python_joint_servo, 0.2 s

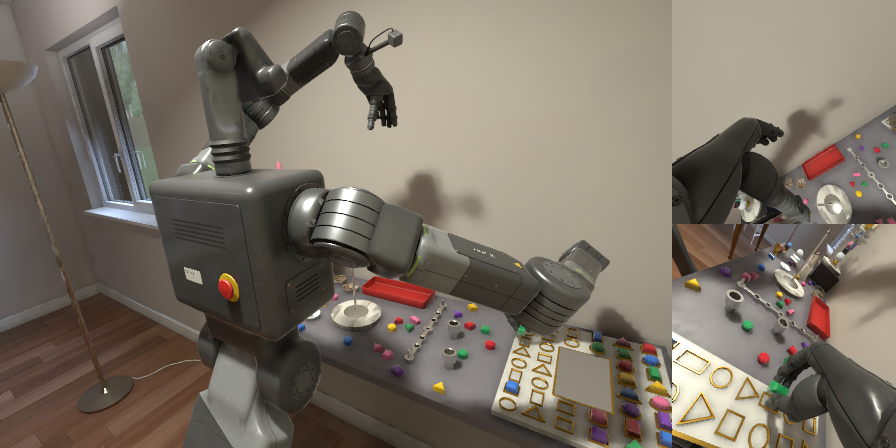R joints 48 48 -43 51 99 -86 -98, 478 -404 71, 0 1 -100, 4 100 1, 11, tips 15 32 124, 24 58 126, 7 59 125, -10 41 57, -22 41 52. L joints 128 4 -77 75 88 -103 72, 421 -65 591, 0 0 -100, -100 0 0, 96, tips 15 12 123, 21 -106 124, 4 -106 125, -13 -107 122, -28 -104 102. Torso joints 376. Base. Camera -379 -496 608, 76 58 -29, 58 -81 -9
right.servo_j([0.842, 0.839, -0.759, 0.888, 1.730, -1.508, -1.708])
right.gripper.move(0.011)
right.move_thumb(0.015, 0.032, 0.124)
right.move_index(0.024, 0.058, 0.126)
right.move_middle(0.007, 0.059, 0.125)
right.move_ring(-0.010, 0.041, 0.057)
right.move_little(-0.022, 0.041, 0.052)
left.servo_j([2.240, 0.066, -1.337, 1.315, 1.530, -1.804, 1.248])
left.gripper.move(0.096)
left.move_thumb(0.015, 0.012, 0.123)
left.move_index(0.021, -0.106, 0.124)
left.move_middle(0.004, -0.106, 0.125)
left.move_ring(-0.013, -0.107, 0.122)
left.move_little(-0.028, -0.104, 0.102)
torso.move(0.376)
base.move(0.000, 0.000, 0.000)

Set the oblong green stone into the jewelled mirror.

right.servo_j([0.928, 0.742, -0.789, 0.660, 1.680, -1.550, -1.858])
right.gripper.move(0.000)
right.move_thumb(0.017, 0.047, 0.120)
right.move_index(0.022, 0.049, 0.123)
right.move_middle(0.006, 0.053, 0.122)
right.move_ring(-0.010, 0.042, 0.056)
right.move_little(-0.021, 0.042, 0.051)
left.servo_j([2.241, 0.065, -1.336, 1.316, 1.531, -1.805, 1.250])
